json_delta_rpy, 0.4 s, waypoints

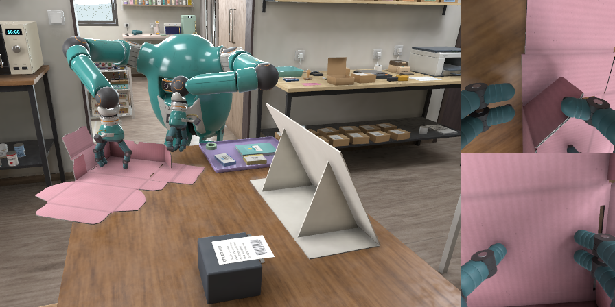R 577 -86 19, 1 -1 -100, -6 -100 1, 70, tips 0 -42 145, 12 45 146, -12 45 146. L 496 109 50, 32 -2 -95, 95 -4 32, 42, tips 0 30 129, 12 -29 131, -12 -29 131. Base. Camera 1648 544 545, -91 -18 -38, -20 98 2

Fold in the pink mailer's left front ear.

{"right": {"position": {"x": -0.8, "y": -0.9, "z": -10.2}, "rotation": {"roll": 0.4, "pitch": 0.3, "yaw": 0.2}, "grip": 0.57, "thumb": {"thumb_x": 0.0, "thumb_y": -2.2, "thumb_z": 0.8}, "index": {"index_x": 0.0, "index_y": -2.1, "index_z": 0.8}, "middle": {"middle_x": 0.0, "middle_y": -1.1, "middle_z": 0.0}}, "left": {"position": {"x": 3.9, "y": -53.7, "z": -1.1}, "rotation": {"roll": 0.0, "pitch": 0.0, "yaw": -0.1}, "grip": 0.34, "thumb": {"thumb_x": 0.0, "thumb_y": 0.6, "thumb_z": 0.2}, "index": {"index_x": 0.0, "index_y": -0.7, "index_z": 0.7}, "middle": {"middle_x": 0.0, "middle_y": 0.0, "middle_z": 0.1}}}
